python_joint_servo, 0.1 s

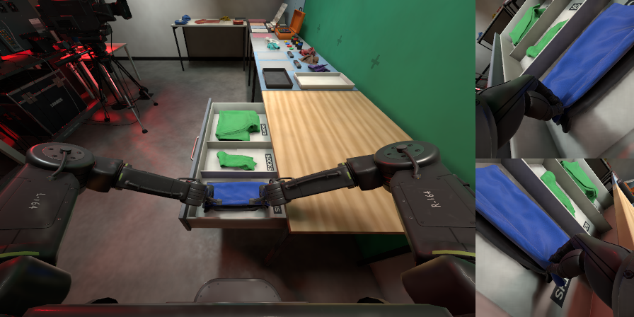R joints 83 33 -126 110 33 -57 102, 448 -107 47, -15 -1 -99, 99 7 -15, 0, tips 13 34 105, 18 44 106, 4 40 106, -11 38 102, -24 40 92. L joints 82 35 -126 110 32 -55 99, 448 117 47, -15 1 -99, -98 10 15, 0, tips 13 -34 105, 18 -43 106, 5 -42 105, -11 -38 102, -23 -40 92. Torso joints 633. Base. Head 0 48. Camera 133 0 672, 67 0 -74, 0 -100 0
right.servo_j([1.440, 0.570, -2.198, 1.919, 0.577, -0.994, 1.781])
right.gripper.move(0.000)
right.move_thumb(0.013, 0.034, 0.105)
right.move_index(0.018, 0.044, 0.106)
right.move_middle(0.004, 0.040, 0.106)
right.move_ring(-0.011, 0.038, 0.102)
right.move_little(-0.024, 0.040, 0.092)
left.servo_j([1.440, 0.609, -2.201, 1.926, 0.557, -0.960, 1.733])
left.gripper.move(0.000)
left.move_thumb(0.013, -0.034, 0.105)
left.move_index(0.018, -0.043, 0.106)
left.move_middle(0.005, -0.042, 0.105)
left.move_ring(-0.011, -0.038, 0.102)
left.move_little(-0.023, -0.040, 0.092)
torso.move(0.633)
base.move(0.000, 0.000, 0.000)
head.move(-0.001, 0.837)

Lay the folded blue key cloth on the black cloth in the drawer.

right.servo_j([1.438, 0.569, -2.198, 1.916, 0.575, -0.993, 1.781])
right.move_thumb(0.018, 0.073, 0.080)
right.move_index(0.015, 0.020, 0.093)
right.move_middle(0.004, 0.030, 0.099)
right.move_little(-0.023, 0.040, 0.092)
left.servo_j([1.439, 0.609, -2.202, 1.926, 0.556, -0.960, 1.733])
left.move_thumb(0.018, -0.070, 0.082)
left.move_index(0.015, -0.021, 0.094)
left.move_middle(0.004, -0.032, 0.099)
left.move_ring(-0.011, -0.039, 0.102)
left.move_little(-0.023, -0.041, 0.092)
